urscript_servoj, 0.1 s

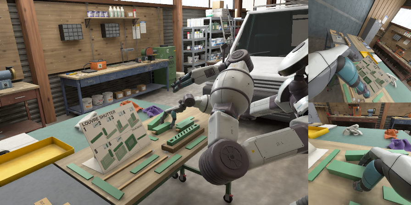R joints 73 47 -33 89 -130 61 -125, 897 -342 28, 18 46 -87, 93 -37 -1, 65, tips 22 15 153, 30 101 155, 6 102 154. L joints 114 47 -41 139 49 -115 136, 623 154 469, 69 -50 -53, -58 -81 1, 119, tips 21 13 152, 30 -130 154, 6 -130 154. Torso joints 396. Base. Camera 384 1166 708, 36 -89 -30, -93 -36 -6
servoj([1.2747, 0.8263, -0.5730, 1.5588, -2.2639, 1.0569, -2.1794]) # right
rq_move(115) # right
set_thumb([0.022, 0.015, 0.153]) # right
set_index([0.030, 0.101, 0.155]) # right
set_middle([0.006, 0.102, 0.154]) # right
servoj([1.9844, 0.8159, -0.7169, 2.4225, 0.8516, -2.0117, 2.3736]) # left
rq_move(0) # left
set_thumb([0.021, 0.013, 0.152]) # left
set_index([0.030, -0.130, 0.154]) # left
set_middle([0.006, -0.130, 0.154]) # left
set_torso([0.396])
set_base([0.000, 0.000, 0.0000])

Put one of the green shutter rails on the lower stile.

servoj([1.2744, 0.8256, -0.5737, 1.5579, -2.2636, 1.0568, -2.1791]) # right
rq_move(124) # right
set_thumb([0.022, 0.018, 0.153]) # right
set_index([0.030, 0.098, 0.155]) # right
set_middle([0.006, 0.098, 0.154]) # right
servoj([1.9839, 0.8161, -0.7171, 2.4220, 0.8512, -2.0108, 2.3732]) # left
